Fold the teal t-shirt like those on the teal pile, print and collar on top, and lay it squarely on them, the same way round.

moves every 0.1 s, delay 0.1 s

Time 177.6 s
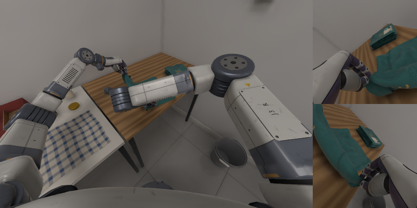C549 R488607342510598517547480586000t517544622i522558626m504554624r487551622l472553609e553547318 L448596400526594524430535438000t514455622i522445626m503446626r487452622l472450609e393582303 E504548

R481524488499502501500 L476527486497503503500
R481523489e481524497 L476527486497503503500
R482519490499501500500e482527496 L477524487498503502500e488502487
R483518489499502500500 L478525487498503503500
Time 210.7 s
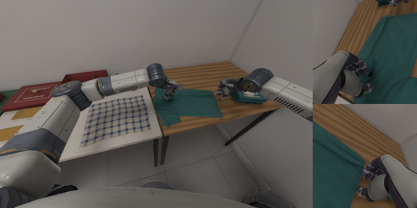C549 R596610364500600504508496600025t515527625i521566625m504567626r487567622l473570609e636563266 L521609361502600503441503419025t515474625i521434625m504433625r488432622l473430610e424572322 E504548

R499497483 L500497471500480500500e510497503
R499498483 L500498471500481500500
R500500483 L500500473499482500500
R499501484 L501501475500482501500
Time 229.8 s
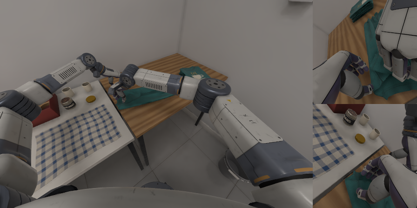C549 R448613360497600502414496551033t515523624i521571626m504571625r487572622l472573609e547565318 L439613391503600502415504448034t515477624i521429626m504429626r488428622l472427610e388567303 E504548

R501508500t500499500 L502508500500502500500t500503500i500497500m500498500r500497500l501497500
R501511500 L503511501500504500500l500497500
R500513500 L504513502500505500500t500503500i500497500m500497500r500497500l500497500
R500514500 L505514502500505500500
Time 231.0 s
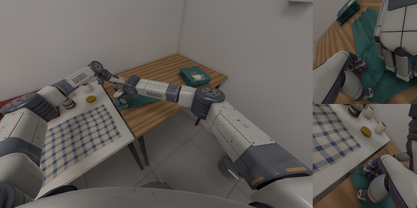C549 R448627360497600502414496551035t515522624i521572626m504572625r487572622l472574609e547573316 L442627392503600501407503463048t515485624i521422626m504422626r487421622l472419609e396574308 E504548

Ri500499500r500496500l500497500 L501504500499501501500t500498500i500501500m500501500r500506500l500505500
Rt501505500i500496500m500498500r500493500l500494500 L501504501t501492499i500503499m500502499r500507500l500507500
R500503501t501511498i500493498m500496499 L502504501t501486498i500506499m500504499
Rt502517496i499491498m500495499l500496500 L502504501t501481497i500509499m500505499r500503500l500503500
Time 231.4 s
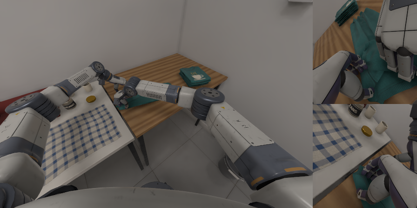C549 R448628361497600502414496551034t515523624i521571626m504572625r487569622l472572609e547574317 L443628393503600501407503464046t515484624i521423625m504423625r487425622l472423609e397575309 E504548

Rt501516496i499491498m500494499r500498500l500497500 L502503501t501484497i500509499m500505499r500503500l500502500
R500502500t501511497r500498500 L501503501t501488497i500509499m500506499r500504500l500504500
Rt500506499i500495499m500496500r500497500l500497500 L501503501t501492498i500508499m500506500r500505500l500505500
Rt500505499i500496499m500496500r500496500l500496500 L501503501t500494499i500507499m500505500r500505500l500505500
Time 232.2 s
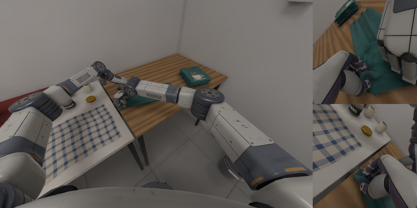C549 R448628361497600502414496551005t516542621i520559623m504563624r487561622l472563609e547574316 L445628393503600501406503465011t517461621i521437623m504434624r488435622l472433609e398575310 E504548

Rt501506498i500494499m501496500r500497500l500497500 L501503501t500494498i500505499r500502500l500503500
L501503501t500493498i500506499m500504499r500502500l500503500
Rt501507498 L502503501r500502500
Ri500494498m500497499r500498500l500498500 L502503501r500502500
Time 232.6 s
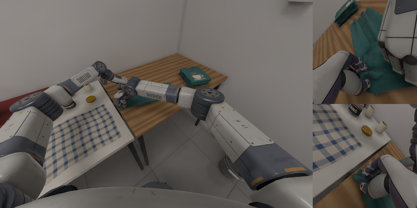C549 R448628361497600502414496551003t516542621i521558624m504560624r487558622l472560609e547574317 L446628394503600501406503465008t517461621i521440624m504437624r488438622l472437609e399575310 E504548

Rt501508497i500493498 L502504502t500492498i500505499m500503500r500502500l500501500
Rt501509497m500496499r500498500 L502504502t500491497i500505499m500503500
L503503502i500505499m500503500l500501500
Ri499493498l500499500 Lt500490497i500506499m500503500r500502500l501502500
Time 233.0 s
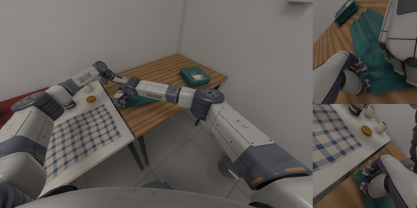C549 R448628361497600502414496551002t516542621i521558624m504559624r487557622l472558609e547574317 L447628394503600501406503465006t516461622i521441624m504439624r488441622l472439609e400575311 E504548

Ri499492497m500496499r500498500 L503504501m500503499
L503504501t500489496m500504499
Rt501510496 L503504502500500500500t500488496i499506498r500502500l500502500
Rl500499500
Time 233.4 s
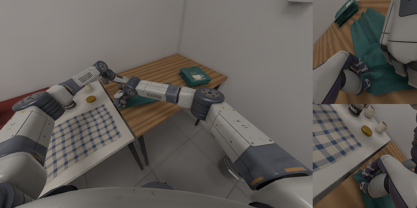C549 R448628361497600502414496551001t516542622i521558625m504559624r487555622l472557609e547574317 L448628394502600501406503465006t516461622i521442624m504440624r488443622l473441609e400575311 E504548

Li499507498
Lm500504499
Lt501488496
Lr500501500l500501500
Lt501487496
Li500508498
R501499501500499500500 L500501501t501487495m501504499
R502492501e502492502 L501496501499500500500t501486495i500508497r500501500l500501500e500494501
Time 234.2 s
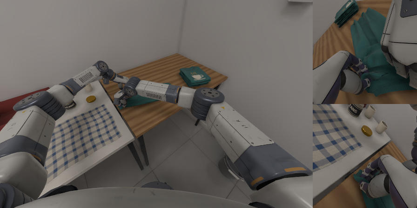C549 R448628361497600502414496551001t516542622i521558625m504559624r487555622l472556609e547574317 L448628395503600501406503465005t516461623i521442625m504441624r488445622l472443609e401575311 E504548

R503484502500499500500m500496499 L502490502i500509497m500505499
R504479501500498500500 L503485502499500499500r500501500l500501500
R505475501 L504481501498500499500i499509497m500505498r500501500l500501500
R507474502500498500500i500491497r500499499 L505479502498501499500t501486495r500501500l500501500
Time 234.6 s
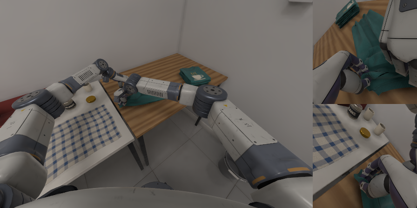C549 R449624361497600502413496549001t516542622i521558625m504558625r487554622l472556609e548571317 L449625395503600500406503465003t516460623i522442625m504442625r488446622l472444609e401573312 E504548

R509472504500498501500 L508477503498501498500
R512472504 L510478503
R513471504500498501500 L511477504499500499500i500510496m500505498r500501500l500501500
R516471505l501499500e515485502 L512477504500500499500
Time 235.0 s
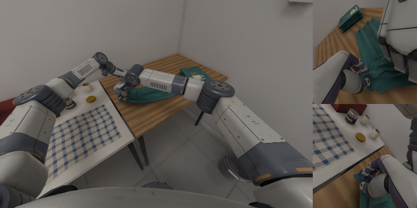C549 R453613362496600502412495547001t516542622i521557625m504558625r487553621l472556609e552567318 L452616395505600497406504466003t516460623i521442625m504442625r488447622l472445609e403570314 E504548

R518471506t500511496e515484502 L514476505500500498500
R522470508e518484501 L517476505500501497500
R526471508500500501500e522488500 L521477506501500497500i499510497
R531472510m500496498e526487499 L525477507501500497500
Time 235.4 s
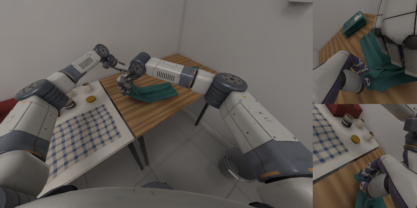C549 R460601364495600503411495546001t516542622i521558625m504558625r487553621l473555609e558561319 L457607397508600497406506466003t516460623i522442625m503442625r488448622l472446609e407566316 E504548

R535476511500500501500 L527480508501500498500e517490508
R537480512 L529484509501500498500t501485494e520489510
R540484513m501496499 L531489510501499499500
R541489513 L533493510502497500500
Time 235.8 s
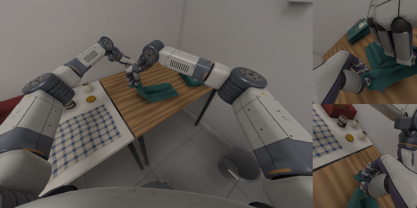C549 R473591369494600503411493546001t516542622i521558625m504557624r487553621l473555609e569556318 L468599400511599498406510466003t516460623i522442626m503442625r488448622l472446609e413562320 E504548

R542491513500500499500 L534495510502495501500
R543494514r500499500 L534495510502494501500
R543498514499500499500i499490497 L534498510502493501500
R541504513499500499500 L532503509502493501500
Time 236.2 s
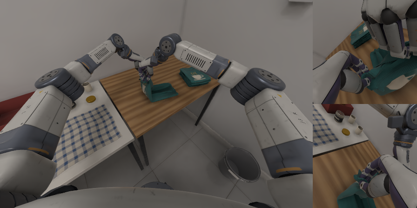C549 R490587374495600503411494546001t516542622i521558625m504557625r487553621l473555609e580556316 L481596405511599501408510461003t516460623i522442626m503442625r488448622l472446609e422560323 E504548

R540511513499500498500t500512496 L531508509502493501500
R538517513m500496498l500499500 L529513509501493501500
R536522512e518509493 L527517509501493501500
R532525510t501513495i499490496m500495498r500499500 L524519508501494501500e522504504
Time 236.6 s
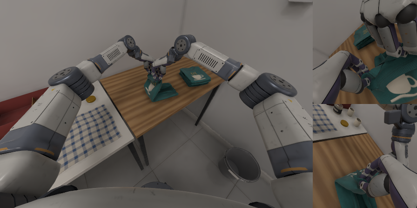C549 R506591379496600502411496546001t516542623i521557625m504557625r487553621l473555609e587559314 L493598408509600504412510453003t516460623i522442626m503442625r488448622l472446609e431560325 E504548

R528526509500500499500l500499500 L521520506501495501500e518503502
R524528508 L518521505502496500500
R521531507 L516524504503496500500
R518531506 L514524504503497499500
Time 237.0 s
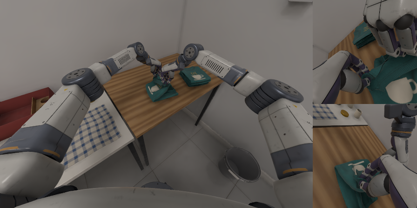C549 R517601383497600502411497546000t516542623i521558625m504557625r487552621l473554609e593564311 L502606411507600506416509446003t516460623i522442626m503442625r488448622l472446609e439562326 E504548

R516531505 L512524504503497499500
R514529504 L510522503502497499500
R511526503 L508520502502497499500
R509524503 L506518502501497499500
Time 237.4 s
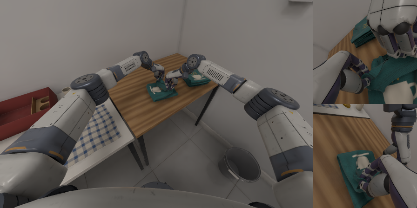C549 R524613385497600502411497546000t516542623i521558625m504557625r487552621l473553609e595570309 L507616413508599509419512443003t516460623i522442626m503442625r488448622l472446609e442567326 E504548

R508522502 L505517502501497499500
R506520502 L504515501501497499500
R505514502 L503511501m501506498
R502507501 L501506500500499500500
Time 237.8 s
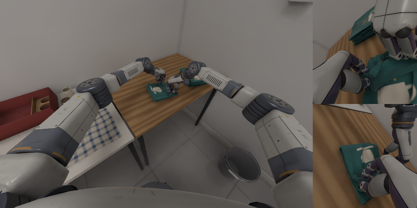C549 R527622386497600502411497546000t516542623i521557625m504557625r487552621l473553609e595575308 L509622414509599511421514440003t516460623i522442626m503442625r488448622l472446609e444571325 E504548

hold
Li499511496
hold
hold
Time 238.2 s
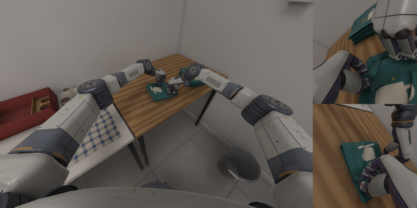C549 R528623386497600502411497546000t516542623i521558625m504557625r487552621l473553609e595576308 L510624414509599511422514439003t516460623i522442626m504442625r488448622l472446609e445571325 E504548

R502500500t500508497i500492498m500497499r500502501l500502500 L502499501502500498500t501490496i499508497m500504498r500499500l500498500
R504500500t499497500i500500499m500503500r500508501l500506500 L504498501504500495500t500501500i499500499m500498499r500492500l500494500
R506499500t499488502i500506500m500508500r501508500l498512500 L506497502505500493500t499510501i499494500m500493500r500492499l500490500
R508499500i500506500m500506500r500508500l500509500 L508497503505500493500m500495500r500491500l500494500
R510499501t499485501i500512500m500512500r500512500l500511500 L511497503506499493500t499515501i500489500m500490500r500490500l500492500
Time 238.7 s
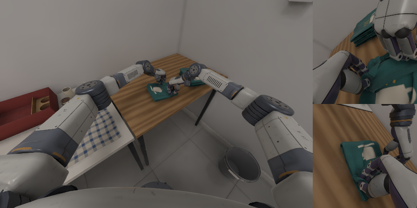C549 R529623386497600502411497546006t516538623i521559625m504559625r487558622l472559609e596576308 L511623414514598516423521440009t516463624i521440625m504439625r488442621l472440609e442573325 E504548

R512500501t500493500i500506500m500508500r500508500l501506500 L514497503508497493500t500509501i500495500m500495500l500493500
R513500502t500493500i500507500m500508500r500509500l500508500 L516497503509497492500t500508500i500494500m500493500r500492500l501491500
R515500502i500503500m500503500 L517498503510497492500t500503500m500497500r500495500l500493500
R517501504m500501500e505497498 L519499504510496492500e501506497
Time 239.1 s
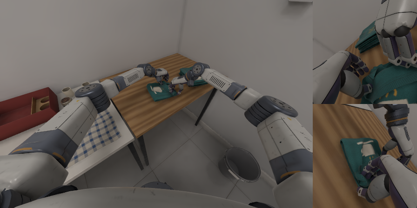C549 R533623387497600502411497546029t515525624i521569625m504570625r488568622l473570609e598576307 L517621416523594526427534441030t515476625i521432625m504431625r488432621l472431609e441576324 E504548

R518502504 L520499504510496492500e505505499
R519502505 L522500504510495492500
R518502504 L521500504510494492500
R516500504 L520500503509495493500
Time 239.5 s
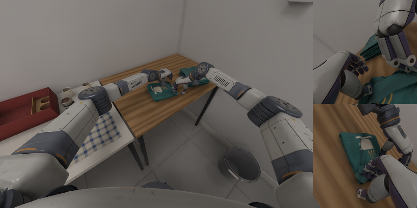C549 R540624388497600502411497546033t515523624i521571625m504572625r487572622l472573609e599575306 L525621418531586540435550443034t514478624i521429625m504429625r488429621l472427609e442578323 E504548

R515499504 L519500502508495494500
R514496504 L515497503507495495500
R512490503500501500500 L512493503506495495500
R509480501500504500500 L506485505504495496500
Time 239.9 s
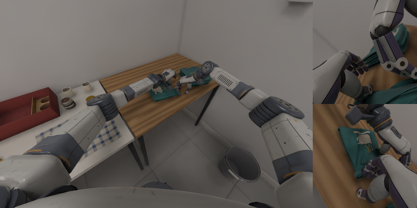C549 R546623390497600502411497546034t515523624i521571625m504572625r487572622l472573609e600575305 L532620419535579551444561445034t514478624i521429625m504429625r488429621l472427609e448587321 E504548

R506470498500507500500 L499477506501496498500
R500462494500511500500 L490468508497498501500
R495458491500514500500e518476492 L478463511492499503500
R489459489500516500500 L468463512488498505500
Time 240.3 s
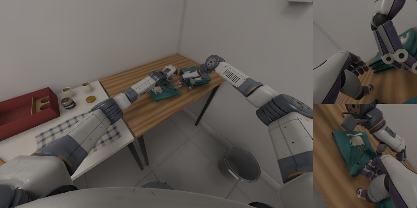C549 R549613389497600502416497554034t515523624i521571625m504571625r487572622l472573609e605571303 L533611422535577554448564443034t514478624i521429625m504429625r488429621l472427609e450589320 E504548

R486463488500518500500 L460466513485496507500
R483470487500518500500 L457471512484495507500
R483476488500518500500 L456476512484495506500
R487484492500514501500 L465485509488496504500
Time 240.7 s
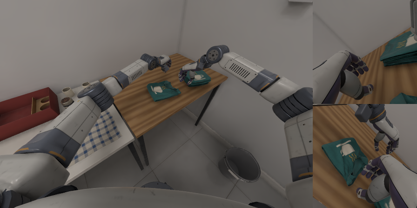C549 R544598385498600503431497572034t515523624i521571625m504571625r487572622l472573609e610562301 L518598426526588540447548430034t514478624i521429625m504429625r488429621l472427609e443573325 E504548

R493493496 L482493504
R498498499
hold
hold
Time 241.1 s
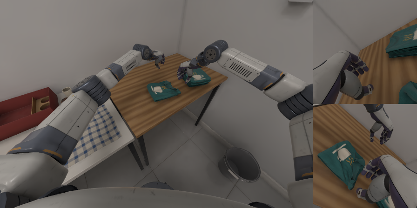C549 R541594382498600503440496580034t515523624i521571625m504571625r487572622l472573609e611559301 L509595428522593531448538423034t514478624i521429625m504429625r488429621l472427609e442568326 E504548

L496497496499499501500t501504500i500496500m500496500r500496500l500496500
L491494492
L486490487499498501500e473495499
L484489484498498501500t500501500
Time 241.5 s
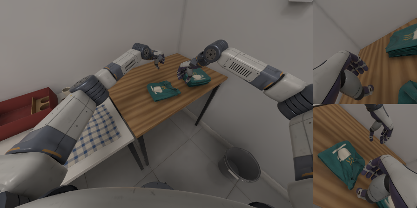C549 R541594382497600503440496580034t515523624i521571625m504571625r487572622l472573609e610559301 L507593426520593531448537423039t515480624i521426626m504426625r488426621l472424610e439568325 E504548

R500500500 L481487480498498501500
L480486477498498501500
L477485474498497501500
L475484472497497501500
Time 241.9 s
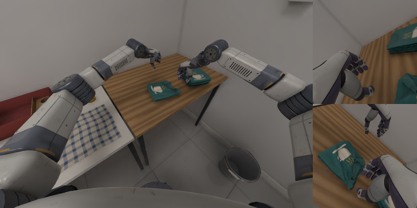C549 R541593382497600503440496580034t515523624i521571625m504571625r487572622l472573609e610559301 L500588419518594530450535421042t515482624i521425626m504425625r488425621l472423609e426566324 E504548

L474484470497497501500
L473483468497497502500
L472483465497496502500
L471483463497496501500e463491482
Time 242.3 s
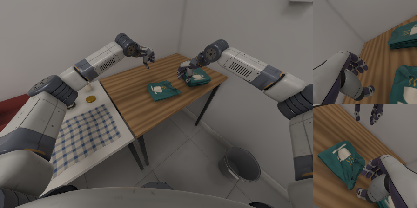C549 R541593382497600503440496580034t515523624i521571625m504571625r487572622l472573609e610559301 L490582407515595528453531417042t515482624i521425626m504425625r488425621l472423609e412564319 E504548

L470483461498496501500e463490480
L469483460498496501500
L470485459497496501500
L470486459497496501500
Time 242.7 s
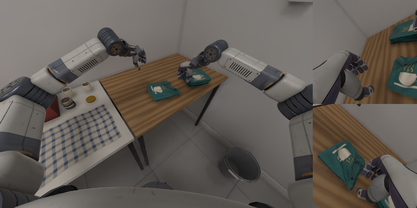C549 R541594382497600503440496580034t515523624i521571625m504571625r487572622l472573609e610559301 L478576392512596526458529414042t515482624i521425626m504425625r488425621l472423609e397561311 E504548

L470487459498497501500
L470488459498497500500
L470490461499497500500
L471492462499496500500e472492468
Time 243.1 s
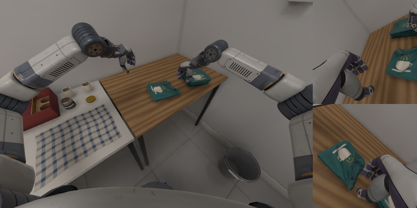C549 R541594382497600503440496580034t515523624i521571625m504571625r487572622l472573609e610559301 L466570375510596525463527411042t515482624i521425626m504425625r488425621l472423609e385559301 E504548

L472493464499497500500
L473493465499497500500
L475495468499497500500
L477496471499497500500
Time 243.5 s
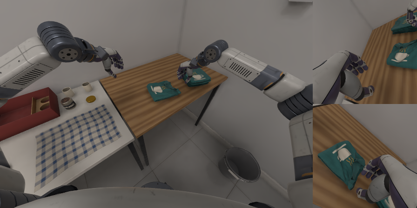C549 R541594382497600503440496580034t515523624i521571625m504571625r487572622l472573609e610559301 L454567360509596525467527409042t515482624i521425626m504425625r488425621l472423609e374557287 E504548

L479497474499498500500
L481498477499498500500
L485498481
L488499485500499501500
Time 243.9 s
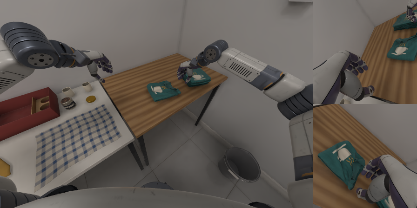C549 R541594382497600503440496580034t515523624i521571625m504571625r487572622l472573609e610559301 L446566349508596525470526408042t515482624i521425626m504425625r488425621l472423609e367556275 E504548

L493499492500499501500
hold
hold
hold
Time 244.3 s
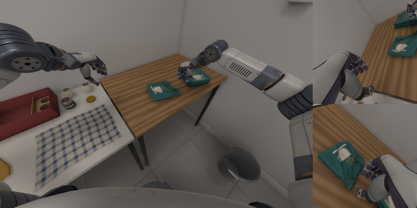C549 R541594382497600503440496580034t515523624i521571625m504571625r487572622l472573609e610559301 L443566345507597525471526408042t515482624i521425626m504425625r488425621l472423609e365555270 E504548

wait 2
R501500500
R502500500500501500500 B500500502
R503500499 B500500503
R504500499 B500500504
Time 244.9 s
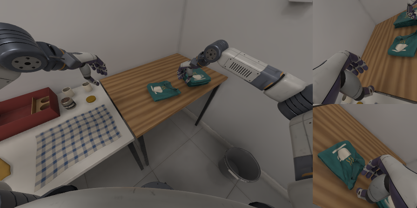C549 R541594382497600503440496580034t515523624i521571625m504571625r487572622l472573609e611559301 L443566345507597525471526408042t515482624i521425626m504425625r488425621l472423609e365555270 E504548

R506500498500501499500 B500500504
R507500498 B500500505
R508500498500502500500 B500500507
R510500498 B500500508
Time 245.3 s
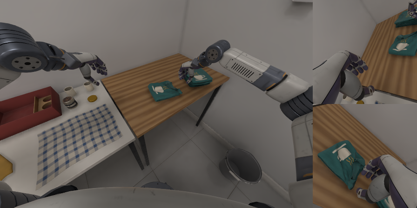C549 R543594382498600503441496581034t515523624i521571625m504571625r487572622l472573609e612559300 L443566345507597525471526408042t515482624i521425626m504425625r488425621l472423609e366555270 E504548

R511500497500502500500 B500500509
R512500496500502500500 B500500510
R513500496500502500500 B500500511
R514500496499503500500 B500500511
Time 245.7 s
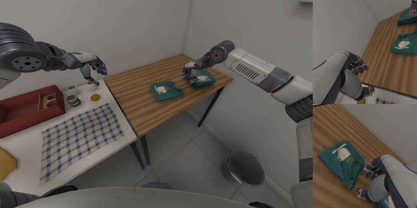C549 R547594381498600503443496582034t515523624i521571625m504571625r487572622l472573609e615559297 L443566345507597525471526408042t515482624i521425626m504425625r488425621l472423609e366555270 E504548

R515500496499503500500 B500500512
R516500495500503500500e511497489 B500500514
R517500494500503500500 B500500515
R518500493500503500500 B500500515
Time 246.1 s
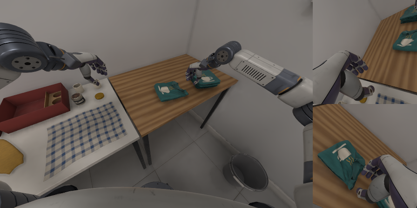C549 R553594379498600503447497584034t515523624i521571625m504571625r487572622l472573609e618559294 L443566345507597525471526408042t515482624i521425626m504425625r488425621l472423609e365555270 E504548

R519500493500503500500 B500500516
R520500493500504500500 B500500517
R521500492500504500500 B500500517
R521500491500504500500 B500500518
